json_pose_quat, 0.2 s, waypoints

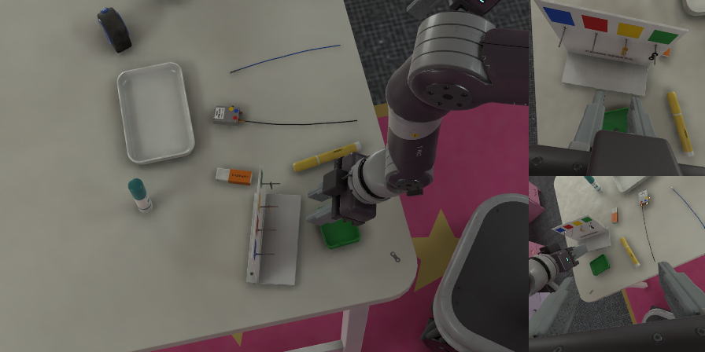R 397 43 289, 43 53 -73, 42 -84 -35, 94. L 444 298 110, 52 21 -83, 38 -93 0, 30. Camera 218 765 1400, 23 -34 -91, -89 -46 -6
{"right": {"position": [0.397, 0.043, 0.289], "rotation": [0.239, -0.917, -0.159, -0.276], "gripper": 0.094}, "left": {"position": [0.444, 0.298, 0.110], "rotation": [0.056, -0.938, -0.184, -0.289], "gripper": 0.030}}

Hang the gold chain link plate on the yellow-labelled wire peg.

{"right": {"rotation": [0.239, -0.917, -0.159, -0.277]}, "left": {"position": [0.427, 0.292, 0.128]}}
